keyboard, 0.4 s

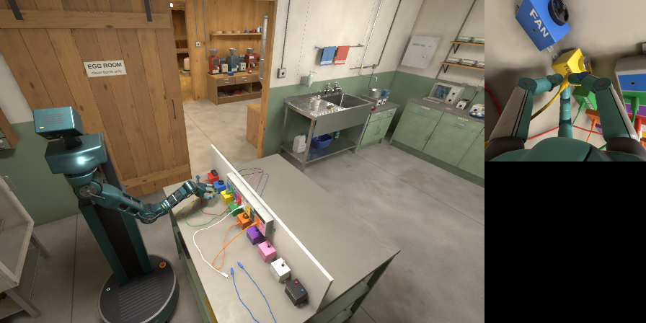R -159 999 1103, 71 57 40, 67 -41 -62, 9, tips 0 -13 152, 12 7 152, -10 6 152. Base. Camera 1943, 2 56 83, 100 -3 0

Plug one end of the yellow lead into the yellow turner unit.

> d8 f30 s12 i5 l8 z7 thumb 0 13 -10 index -15 -10 -14 middle 15 -8 -14
